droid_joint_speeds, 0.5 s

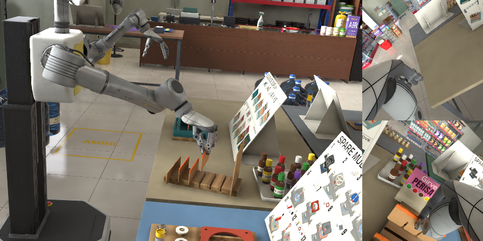R joints 59 95 -76 112 45 -46 78, 639 -537 120, 13 -4 -99, 93 -34 13, 0, tips 17 44 134, 18 56 135, 7 47 71, -11 45 63. L joints 1 73 34 133 78 -97 32, 453 499 247, 0 0 -100, -100 0 0, 104, tips 9 10 133, 25 -112 135, 7 -113 135, -11 -113 131. Torso joints 631. Base. Camera 447 -1812 655, 7 94 -32, 100 -5 7

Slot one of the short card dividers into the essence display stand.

[0.09, 0.03, 0.04, 0.08, 0.15, -0.01, -0.19, 1.00, 0.000, 0.000, 0.000, 0.000, 0.000, 0.000, 0.000, 0.002, -0.005, 0.000, 0.001, -0.002, 0.00, 0.00, 0.00, 0.00, 0.00, 0.00, 0.00, 0.00, 0.000, 0.000, 0.000, 0.000, 0.000, 0.000, 0.000, 0.000, 0.000, 0.000, 0.000, 0.000, 0.000, 0.000, 0.000, 0.000]
